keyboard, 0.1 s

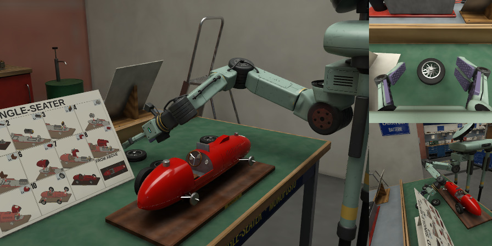R -171 440 1253, -66 57 49, 60 0 80, 108. Base. Camera 508, 0 29 96, 100 1 0

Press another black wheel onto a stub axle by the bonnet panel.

> a2 f11 w2
